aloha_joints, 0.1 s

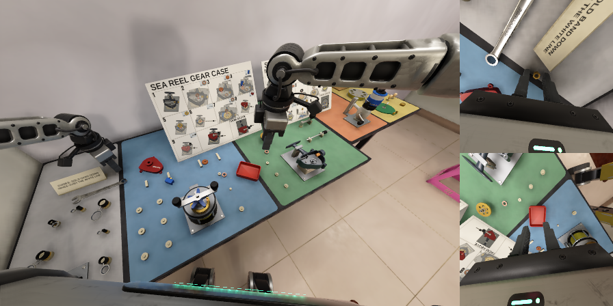R joints 99 27 -102 98 -83 81 -19, 441 -79 982, 0 0 -100, -100 2 0, 28. L joints 85 67 -118 76 -83 58 -25, 427 478 813, 0 0 -100, 53 85 0, 26. Torso joints 439. Base. Head 4 50. Camera 117 5 1308, 64 5 -77, 7 -100 0
[1.488, 1.172, -2.064, 1.324, -1.449, 1.009, -0.433, 0.24, 1.731, 0.466, -1.782, 1.703, -1.448, 1.416, -0.338, 0.25, 0.439, 0.000, 0.000, 0.000, 0.071, 0.874]

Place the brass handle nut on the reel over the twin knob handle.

[1.488, 1.173, -2.064, 1.324, -1.450, 1.009, -0.433, 0.00, 1.731, 0.466, -1.782, 1.703, -1.448, 1.416, -0.338, 0.25, 0.439, 0.000, 0.000, 0.000, 0.070, 0.874]
